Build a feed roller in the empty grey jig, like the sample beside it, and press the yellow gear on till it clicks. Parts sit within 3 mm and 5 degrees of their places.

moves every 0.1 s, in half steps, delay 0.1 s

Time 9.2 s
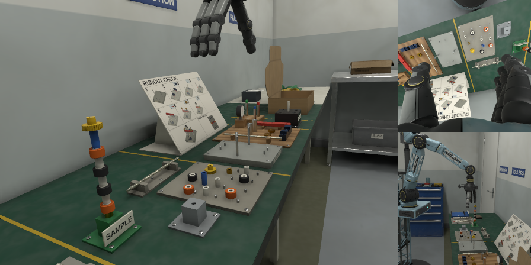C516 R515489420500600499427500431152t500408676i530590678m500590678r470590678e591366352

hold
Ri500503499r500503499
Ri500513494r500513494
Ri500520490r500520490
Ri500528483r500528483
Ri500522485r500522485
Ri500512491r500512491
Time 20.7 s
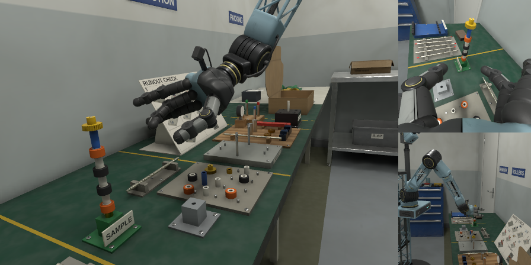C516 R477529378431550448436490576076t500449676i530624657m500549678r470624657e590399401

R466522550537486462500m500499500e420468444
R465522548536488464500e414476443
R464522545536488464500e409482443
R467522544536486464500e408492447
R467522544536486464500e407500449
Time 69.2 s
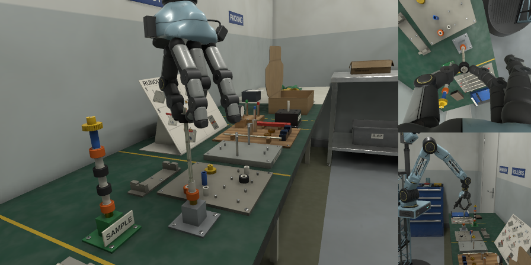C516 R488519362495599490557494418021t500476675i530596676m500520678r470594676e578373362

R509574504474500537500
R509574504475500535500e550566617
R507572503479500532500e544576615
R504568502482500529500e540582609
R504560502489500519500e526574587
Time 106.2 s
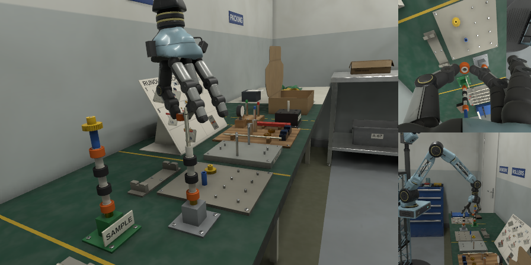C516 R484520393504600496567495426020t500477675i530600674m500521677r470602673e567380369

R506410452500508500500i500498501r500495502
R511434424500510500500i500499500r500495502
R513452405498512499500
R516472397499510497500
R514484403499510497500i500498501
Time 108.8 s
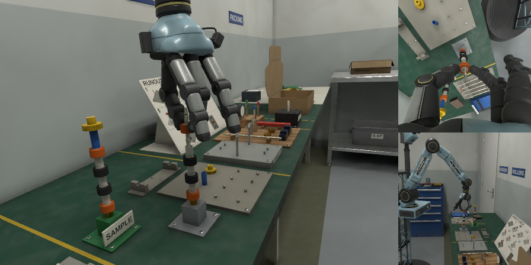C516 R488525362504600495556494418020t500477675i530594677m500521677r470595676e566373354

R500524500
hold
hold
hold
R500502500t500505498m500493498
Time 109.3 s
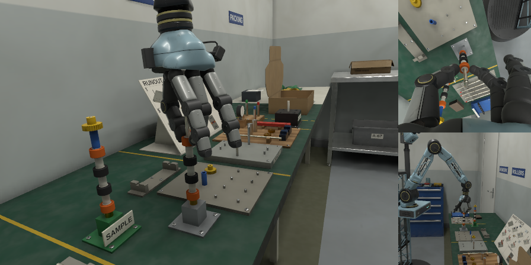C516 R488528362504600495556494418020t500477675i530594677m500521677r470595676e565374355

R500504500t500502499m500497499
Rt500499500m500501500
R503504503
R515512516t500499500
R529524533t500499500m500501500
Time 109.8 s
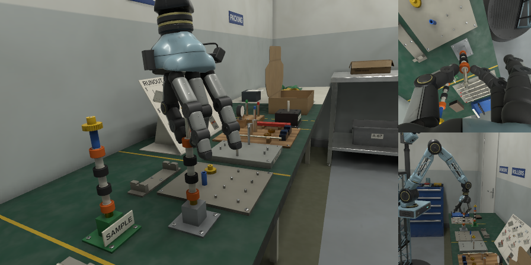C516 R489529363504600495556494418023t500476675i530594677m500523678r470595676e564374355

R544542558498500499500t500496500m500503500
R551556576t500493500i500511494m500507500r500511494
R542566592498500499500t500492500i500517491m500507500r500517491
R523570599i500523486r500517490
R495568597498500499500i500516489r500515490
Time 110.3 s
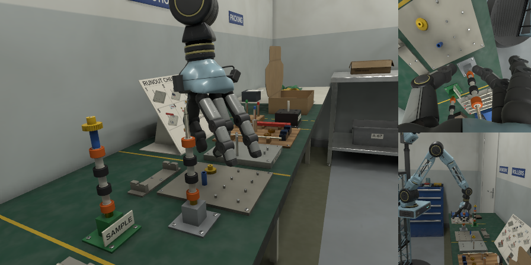C516 R499544383504600493556492418038t500468675i530611668m500529678r470610668e564382371

R478562591i500511492r500513490
R473548569i500508493m500501500r500510492
R479532545r500506495
R488514521
hold
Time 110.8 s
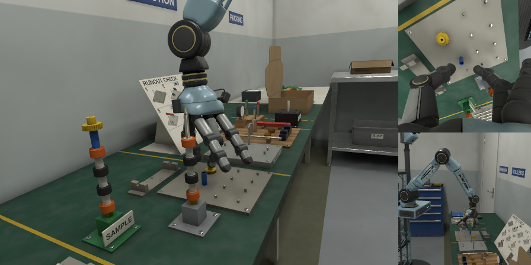C516 R494555399505600492556491418040t500467675i530624658m500531678r470623658e559394383

Rr500501499
hold
hold
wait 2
R500512500t500503500m500497500
R500526500t500504500m500496500
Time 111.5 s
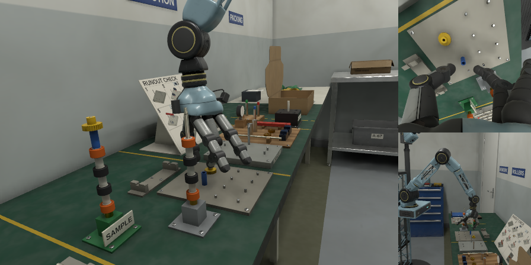C516 R494555399504600493556492418040t500467675i530624657m500531678r470624657e559394383

R500538500m500496500
R502540501t500504500m500496500
R502536501t500504500m500496500
R500528500t500504500m500496500
R498514499t500504500m500496500
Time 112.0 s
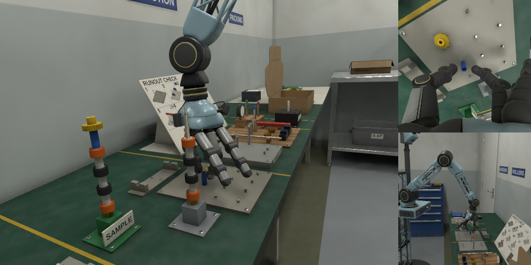C516 R494564399505600493556492418030t500472675i530624657m500525678r470624657e555399386

Rt500504500m500496500
Rt500504500m500496500
Rt500504500m500496500
Rt500504500m500496500
Rm500496500
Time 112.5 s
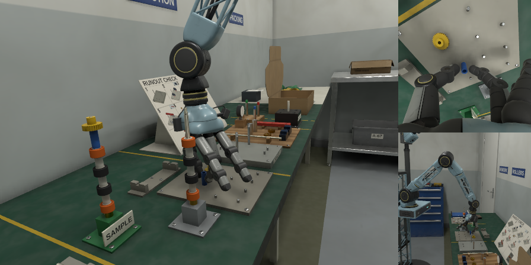C516 R494566399504600493556492418019t500478675i530624657m500520678r470624657e554400387

Rt500504500m500496500
Rm500496500
Rt500504500m500496500
Rt500501500m500497499r500499501
R500496500t500503499i500495504m500493497r500495504
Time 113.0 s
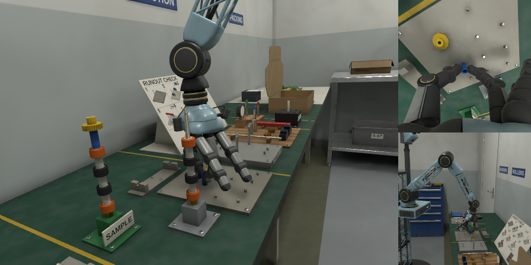C516 R494565399504600493556492418011t500481676i530624657m500516678r470624657e554400387

R500476500t500506497i500493506m500489495r500493506e506484487
R501450498i500492506r500492506
R500420487t500507497i500492506m500489496r500492506
R496398474i500492506r500492506
R492382459i500492505r500492505
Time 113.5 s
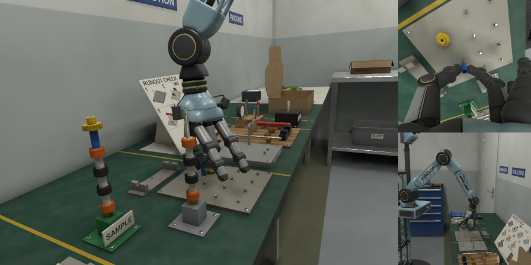C516 R494556398504600493556492418009t500482675i530616664m500514677r470616664e558394383

R490376449i500492505r500492505
R491376443i500492505r500492505
R490378440i500492505r500492505
R489384433i500492505r500492505
R488392426i500493504r500491504
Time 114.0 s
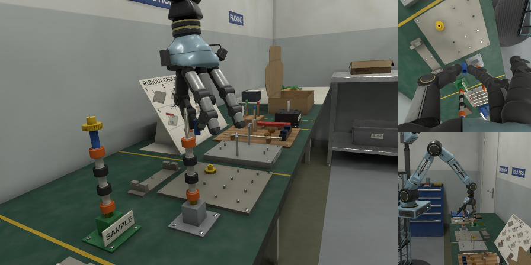C516 R492522384504600494556493418009t500482675i530603673m500514677r470603672e573374361

R487406417
R486420415
R489442429
R492464450
R496484476
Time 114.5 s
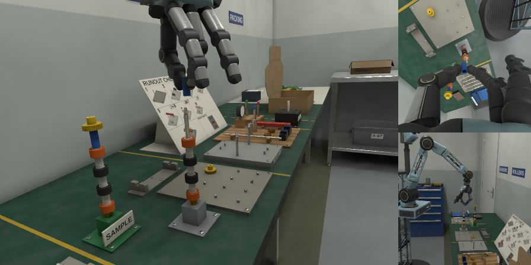C516 R489502365504600494556493418009t500482675i530597676m500514677r470595676e578366346

R497496492
hold
hold
hold
hold
hold
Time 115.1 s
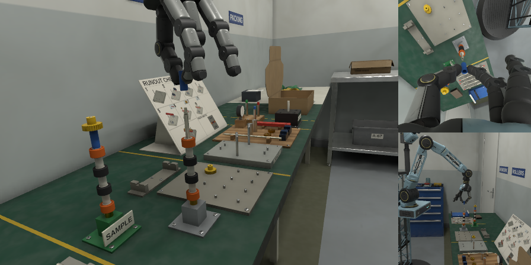C516 R488500362504600493556492418009t500482675i530597676m500514677r470595676e579366345

R502516501
R502532501
R501540503
R499534502
R500530500
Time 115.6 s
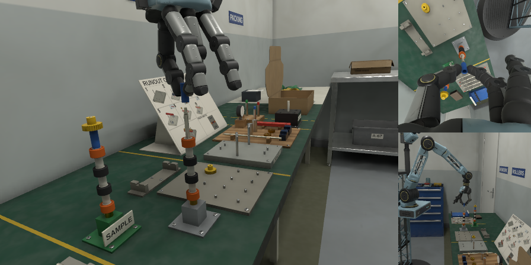C516 R489507363505600493556492418009t500482675i530597676m500514677r470595676e577367347

R500530500e483508508
R500542500
R501552498
R501554498
R500542500
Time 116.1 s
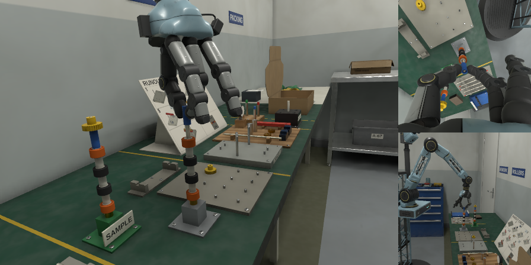C516 R489517362505600493556492418009t500482675i530597676m500514677r470595676e571370352

R500524500
hold
hold
hold
R500502500t500505498m500492497
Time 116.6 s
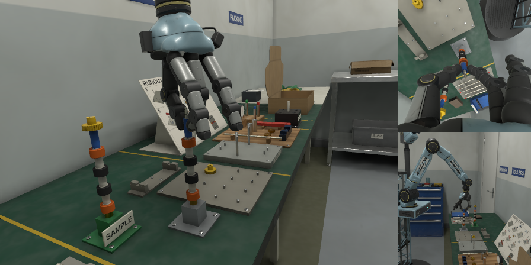C516 R489522362504600493556492418009t500482675i530597676m500514677r470595676e568372354

Rt500502499m500497499
R500502500t500499500m500501500
R501504503
R510510516t500499500m500501500
R523520532t500499500
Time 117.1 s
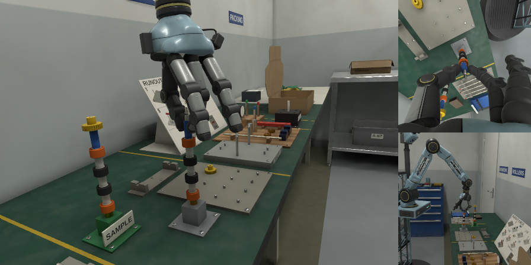C516 R489523363505600493556492418012t500481675i530597676m500516678r470595676e568373355

R536534556t500496500i500502499m500503500r500502499
R547544574t500493500i500510494m500508500r500511495
R552552588498500499500t500490500i500516490m500511500r500516491
R551554591t500488500i500516490m500512500r500520488
R537558596i500516489m500510500r500518488
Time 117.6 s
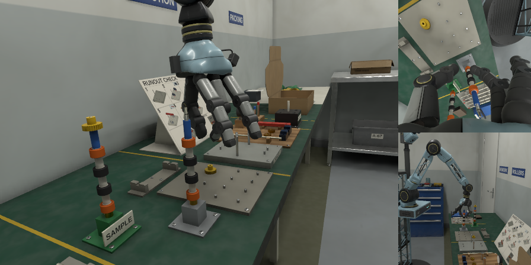C516 R499533380505600492556491418028t500473675i530608669m500524678r470607670e570376364

R524558597i500512491m500506500r500513490
R507560596i500509493r500508494
R493560598
R482558593r500502498
R479552585e470556550
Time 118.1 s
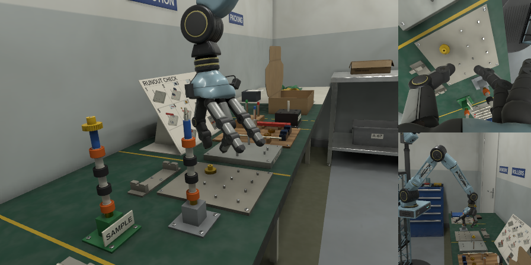C516 R502548405505599491556490418043t500466675i530624657m500532678r470624657e568389382

R482538562r500502498
R487526542r500503497
R493512521r500503497
Rr500505496
hold
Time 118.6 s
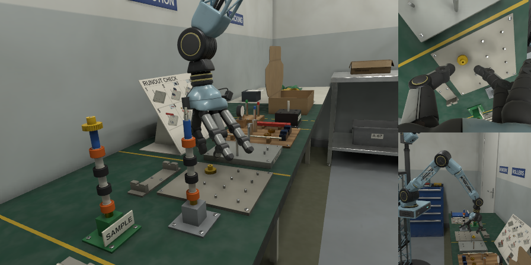C516 R499556417505600492556490418043t500466675i530624657m500532678r470620661e564399392

Rr500505496
hold
Rr500501499
hold
hold
R500512500t500502500m500497500
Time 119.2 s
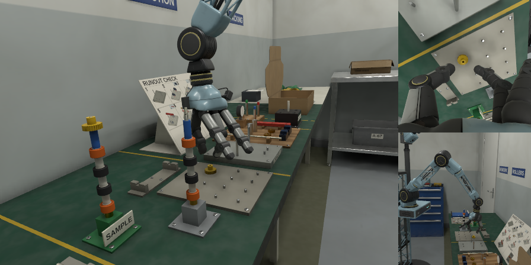C516 R499556417505600492556491418043t500466675i530624657m500532678r470625657e564399391

R500526500t500504500m500495500
R500538500
R500540500t500504500m500495500
R500536500t500504500m500495500
R500528500m500495500
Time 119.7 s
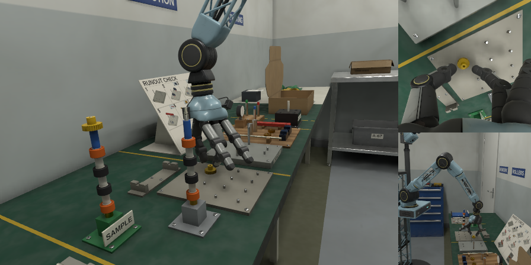C516 R498564417505600492556491418033t500470675i530624657m500526678r470625657e561403394

R501514498t500504500m500495500
R500504500500500500500m500495500
Rt500504501m500495500
R500500500m500495500
Rt500504500m500495500
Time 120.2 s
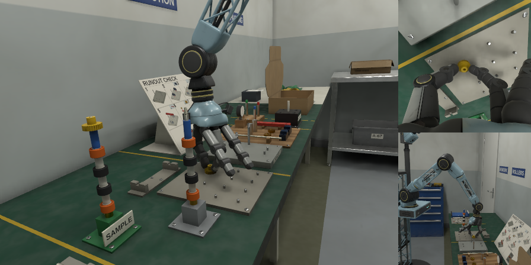C516 R499567417505600492556491418021t500475676i530624657m500519678r470625657e560405395

Rt500505500m500495500
Rt500503499m500496498
Rt500506498i500497502m500490496r500496503
Rt500510496i500493506m500483492r500493506
Rt500511496i500493506m500482492r500493506
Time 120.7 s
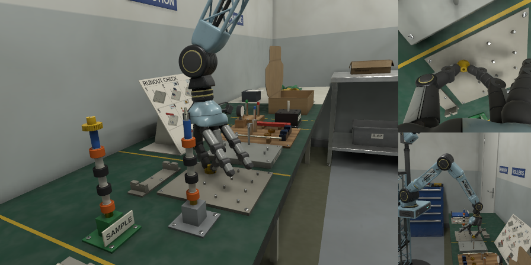C516 R499567417505600492556491418014t500479675i530622659m500516678r470622659e560405395

Ri500492506r500492506
Ri500492506r500492506
R500496500i500492506r500492506
R500476500i500492505r500492505
R500448496i500492505r500492505
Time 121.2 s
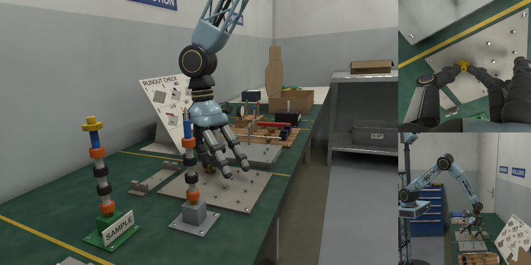C516 R499566417505600492556491418012t500480675i530611668m500515678r470611668e560405395

R496420480r500493504
R492402461i500494503r500493504
R488392440
R486388425i500495502r500495502
R487388419i500495502r500496502
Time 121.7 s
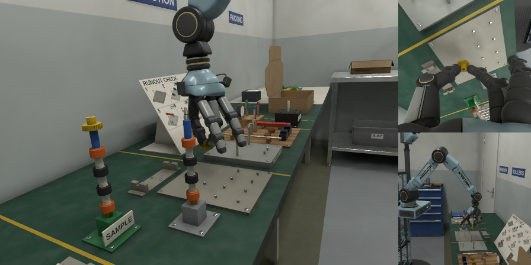C516 R497543408505600493556491418012t500480675i530601674m500515678r470600674e566391385

R485388418i500495502r500496501
R484392416i500496502r500496501
R482398410e523448416
R481406408e520454417
R482412406
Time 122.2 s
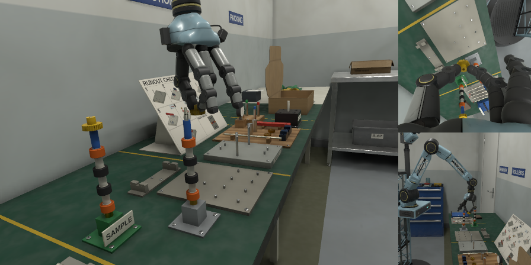C516 R493515386505600493556491418012t500480675i530595676m500515678r470594676e574375363

R482420404
R483428408
R484446424
R490464449
R496484476
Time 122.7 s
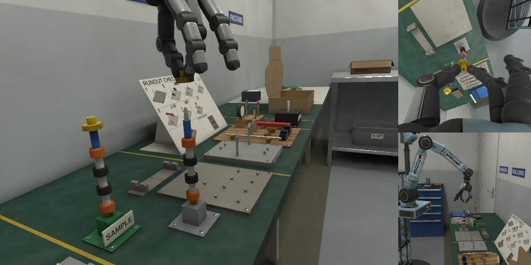C516 R489497364505600493556491418012t500480675i530595676m500515678r470594676e580366345

hold
R498500499498500499500
hold
hold
hold
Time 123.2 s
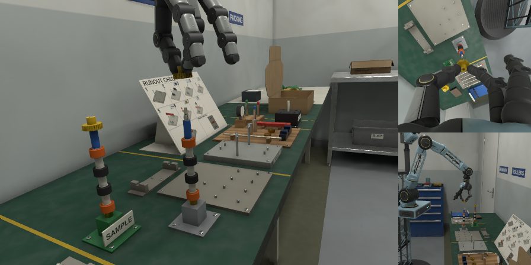C516 R488496362505600492556490418012t500480675i530595676m500515678r470594676e580365343

hold
R502520501
R502540501
R500552500
R500552500
R503542499
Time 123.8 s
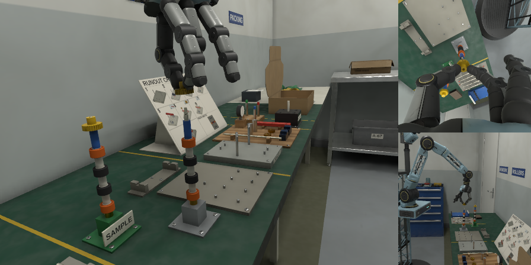C516 R488504362506600492556490418012t500480675i530595676m500515678r470594676e577367347

R503534499
R500524500
R498522499
R499520497
R501520498
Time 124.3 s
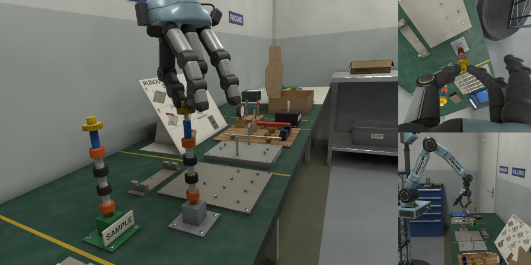C516 R488513362506600492556490418012t500480675i530595676m500515678r470594676e573370351

R500518500
R502520501
R502522501
R503526499
R502526501
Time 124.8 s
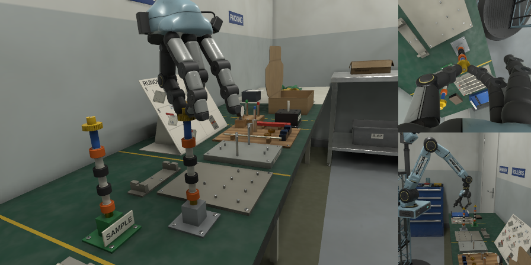C516 R488515362505600492556491418011t500483673i530595676m500517677r470594676e572371352

R503526499
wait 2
R503514499
R503502499
R503492499
R502484501
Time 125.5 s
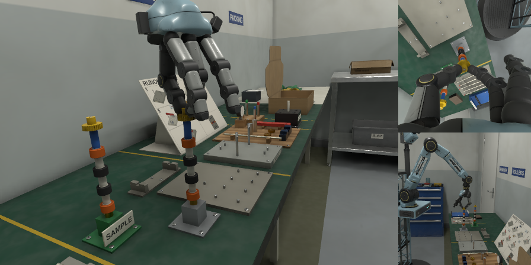C516 R488515362505600492556491418011t500482673i530595676m500517678r470594676e572371352

R502486501
hold
hold
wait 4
R500506500
R500512500
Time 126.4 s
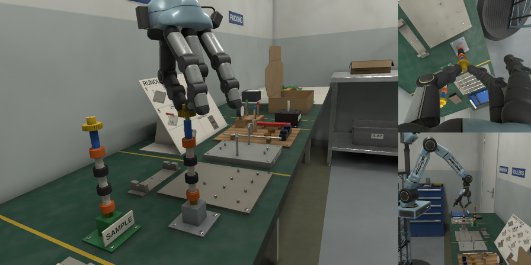C516 R489513362505600492556490418011t500482674i530595676m500516678r470594676e573370351

R500510500
hold
hold
hold
R500498500t500504498m500490496
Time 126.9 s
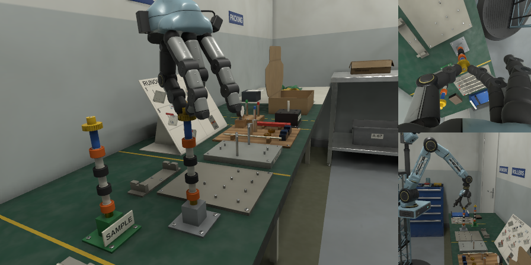C516 R489514362505600492556490418011t500482674i530595676m500516678r470594676e572370352

R500492500t500501500m500499500
R500474500t500499500m500501500
R502456501
R507440503t500498500m500501500
R516438509502500501500t500495501i500511494m500506500r500511495
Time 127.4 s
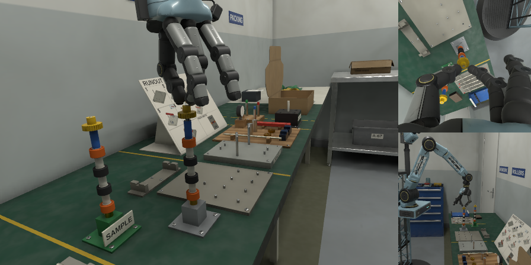C516 R489508362505600492556490418013t500481674i530595676m500517678r470594676e575369350

R535446525505500502500t500490501i500517491m500509500r500520489
R556458537507500503500t500487502i500517490m500511500r500517490
R571466546506500505500t500486501i500516489m500512500r500515490
R573470547506500505500t500487501i500514489m500511500r500511492
R559478538507500503500i500511492m500508500r500509494
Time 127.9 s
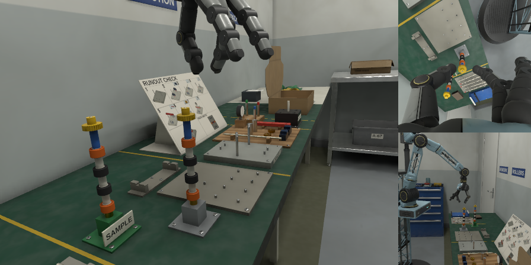C516 R503495372501600497557497418044t500465676i530618662m500532678r470617663e590361334

R541486525t500496500r500507495
R520494514i500503498
hold
Rr500501499
R499500497502500501500
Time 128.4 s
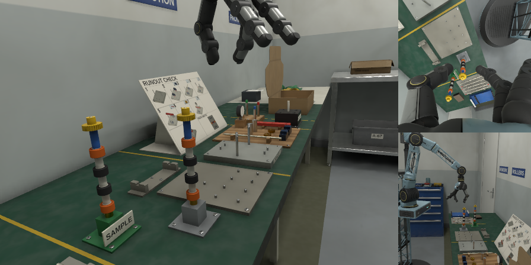C516 R508493375501600499557499418052t500461676i530624658m500536678r470623658e593360329

Ri500501499
Rr500502498
hold
R499500502
hold
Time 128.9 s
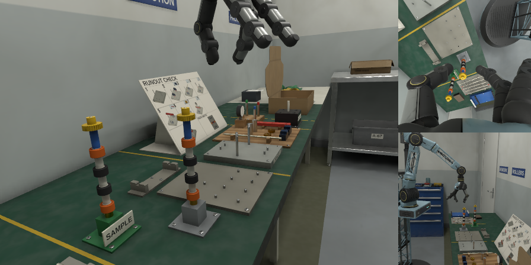C516 R508493375500600500557500417052t500461676i530623658m500536678r470623659e593360329

hold
hold
hold
hold
hold
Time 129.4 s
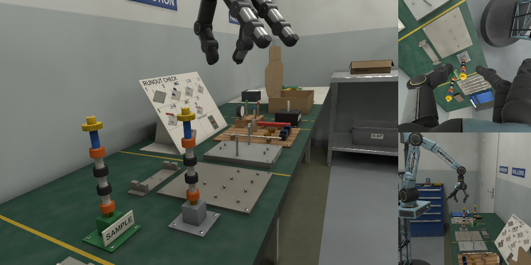C516 R508493375500600500556500417052t500461676i530623658m500536678r470623659e593360329

hold
hold
hold
hold
hold
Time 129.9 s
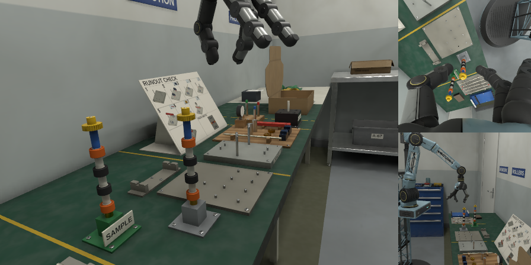C516 R508493375500600500556500417052t500461676i530623658m500536678r470623659e593360329

done
